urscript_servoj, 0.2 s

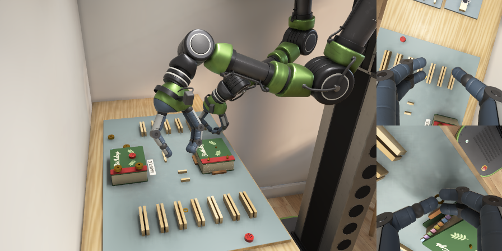R joints -24 -17 97 139 62 74, 382 -161 870, 3 -2 -100, -81 59 -3, 1, tips 0 -10 129, 12 8 131, -12 8 130. L joints -8 14 96 148 75 9, 600 259 1086, -5 41 -91, 98 19 4, 39, tips 0 29 145, 12 -28 146, -12 -28 147. Torso joints 817. Base. Camera 726 867 1484, -21 -85 -48, -97 23 1
servoj([-0.4189, -0.2925, 1.6860, 2.4306, 1.0874, 1.2884]) # right
rq_move(252) # right
set_thumb([0.000, -0.010, 0.129]) # right
set_index([0.012, 0.008, 0.131]) # right
set_middle([-0.012, 0.008, 0.130]) # right
servoj([-0.1438, 0.2485, 1.6762, 2.5752, 1.3062, 0.1598]) # left
rq_move(175) # left
set_thumb([0.000, 0.029, 0.145]) # left
set_index([0.012, -0.028, 0.146]) # left
set_middle([-0.012, -0.028, 0.147]) # left
set_torso([0.817])
set_base([0.000, 0.000, 0.0000])

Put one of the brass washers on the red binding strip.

servoj([-0.5524, -0.2324, 1.7226, 2.4323, 1.3057, 1.3957]) # right
rq_move(255) # right
set_thumb([0.000, -0.007, 0.128]) # right
set_index([0.012, 0.005, 0.129]) # right
set_middle([-0.012, 0.005, 0.129]) # right
servoj([-0.1430, 0.2497, 1.6735, 2.5758, 1.3049, 0.1599]) # left
rq_move(176) # left
set_thumb([0.000, 0.028, 0.145]) # left
set_index([0.012, -0.028, 0.147]) # left
set_middle([-0.012, -0.027, 0.146]) # left
set_base([0.000, 0.000, 0.0001])
